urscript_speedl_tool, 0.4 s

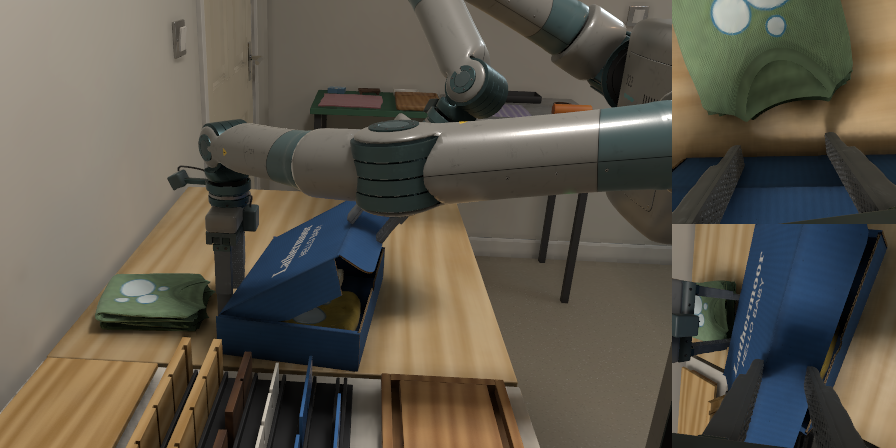R 61 376 936, -56 83 2, 83 56 -3, 44. L -160 519 961, -1 100 0, 6 0 100, 87. Base. Camera 557, 1 37 93, 100 -3 0

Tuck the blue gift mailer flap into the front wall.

speedl(in_tool([0.000, 0.009, 0.022, 0.00, 0.00, 0.03]), a=5) # right
rq_move(168) # right
speedl(in_tool([0.000, 0.000, 0.000, 0.00, 0.00, 0.00]), a=5) # left
rq_move(82) # left
set_base([0.000, 0.000, 0.000])
